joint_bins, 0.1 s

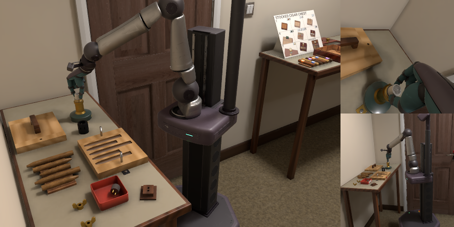R joints 40 10 -11 109 -33 34 58, 319 -393 113, 0 0 -100, 8 -100 0, 10, tips 17 29 124, 16 63 125, 7 45 63, -10 43 56, -22 42 51. Torso joints 608. Base. Camera 1079 676 674, -71 -53 -47, -59 80 -1

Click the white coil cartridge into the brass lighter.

128 128 128 128 128 128 128 29 128 125 128 128 131 128 128 128 128 128 128 128 128 128 128 128 128 128 128
